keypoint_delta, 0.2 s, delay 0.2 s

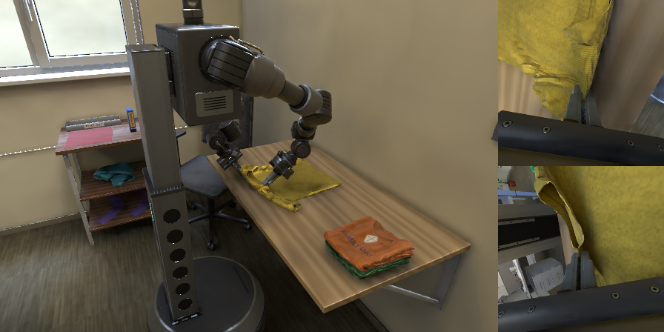R 65 679 1165, -70 68 -22, 57 72 40, 2. L -47 698 1307, 51 85 15, -76 52 -39, 3. Base. Camera 723, -1 45 89, 100 1 0

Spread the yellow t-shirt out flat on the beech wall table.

R497500499503503502498497499 L500500500504497502497502498 B500500500
